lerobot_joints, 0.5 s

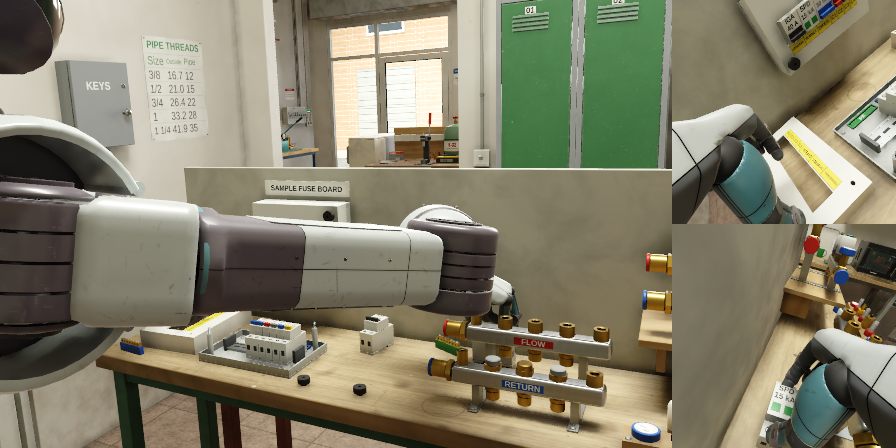R joints 98 23 -88 64 42 -92 132, 952 -207 954, 30 4 -95, 13 -99 0, 30, tips 21 21 154, 23 88 155, 9 56 78. L joints 127 83 -117 113 63 -49 42, 653 474 1018, 0 0 -100, -100 -1 0, 47, tips 21 -11 154, 21 -104 155, 8 -54 93. Torso joints 503. Base. Camera -168 -745 1421, 75 64 -19, 64 -77 -5
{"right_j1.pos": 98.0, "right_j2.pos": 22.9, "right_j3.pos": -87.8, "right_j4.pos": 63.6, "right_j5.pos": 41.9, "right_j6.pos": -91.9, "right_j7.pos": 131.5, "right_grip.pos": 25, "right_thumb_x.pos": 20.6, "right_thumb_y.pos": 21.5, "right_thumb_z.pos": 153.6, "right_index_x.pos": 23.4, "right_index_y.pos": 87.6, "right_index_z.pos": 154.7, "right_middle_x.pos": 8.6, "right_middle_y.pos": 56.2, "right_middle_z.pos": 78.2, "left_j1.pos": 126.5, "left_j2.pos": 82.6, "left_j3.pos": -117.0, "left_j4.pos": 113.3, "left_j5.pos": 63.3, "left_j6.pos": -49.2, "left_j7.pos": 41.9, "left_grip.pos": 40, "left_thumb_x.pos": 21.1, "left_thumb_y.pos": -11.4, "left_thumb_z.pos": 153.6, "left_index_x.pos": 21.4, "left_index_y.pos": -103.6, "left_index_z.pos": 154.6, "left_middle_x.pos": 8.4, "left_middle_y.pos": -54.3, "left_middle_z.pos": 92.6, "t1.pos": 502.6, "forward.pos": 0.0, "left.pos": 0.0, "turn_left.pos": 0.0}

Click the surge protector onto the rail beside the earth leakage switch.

{"right_j1.pos": 101.0, "right_j2.pos": 25.6, "right_j3.pos": -87.5, "right_j4.pos": 77.3, "right_j5.pos": 42.7, "right_j6.pos": -93.2, "right_j7.pos": 127.0, "right_grip.pos": 12, "right_thumb_x.pos": 24.3, "right_thumb_y.pos": 48.5, "right_thumb_z.pos": 147.6, "right_index_x.pos": 26.2, "right_index_y.pos": 64.4, "right_index_z.pos": 148.5, "right_middle_x.pos": 8.6, "right_middle_y.pos": 55.6, "right_middle_z.pos": 78.7, "left_j1.pos": 126.3, "left_j2.pos": 82.5, "left_j3.pos": -117.1, "left_j4.pos": 113.2, "left_j5.pos": 63.3, "left_j6.pos": -49.1, "left_j7.pos": 41.9, "left_grip.pos": 40, "left_thumb_x.pos": 21.1, "left_thumb_y.pos": -11.5, "left_thumb_z.pos": 153.6, "left_index_x.pos": 21.4, "left_index_y.pos": -103.8, "left_index_z.pos": 154.6, "left_middle_x.pos": 8.4, "left_middle_y.pos": -54.8, "left_middle_z.pos": 93.0, "t1.pos": 503.6, "forward.pos": 0.1, "left.pos": 0.0, "turn_left.pos": 0.0}
